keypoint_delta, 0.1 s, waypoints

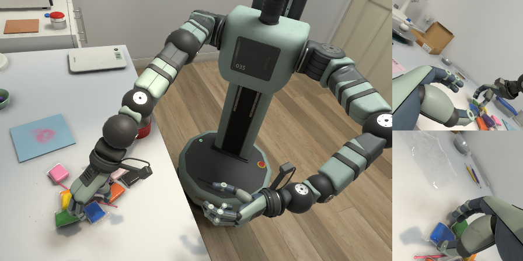R -169 570 300, 1 100 1, -71 1 -70, 45, tips 13 11 105, 20 68 106, 5 68 105, -9 34 56. L 93 496 301, -91 0 41, 41 0 91, 42, tips 13 -12 104, 20 -67 105, 5 -67 105, -9 -34 56. Camera 623, 8 70 71, 99 -11 0

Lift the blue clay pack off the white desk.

R498508500496501497502500503t500505499i500497500m500497500r500500499 L500499500502502504499502496t500500500i500500500m500500500r500500500
